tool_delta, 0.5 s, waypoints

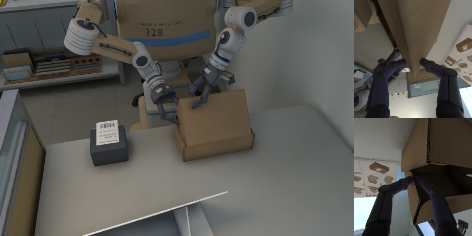R -8 730 785, 49 45 -75, 84 0 55, 0, tips 0 -7 144, 0 5 146. L 40 656 798, -51 83 -21, 19 -13 -97, 27, tips 0 22 143, 0 -22 144. Base. Camera 832, -1 67 74, 100 2 0

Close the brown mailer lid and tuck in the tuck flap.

R500499500500500500500t500523487i500457462 L510502510509501493507t500504503i500497501 B500500500
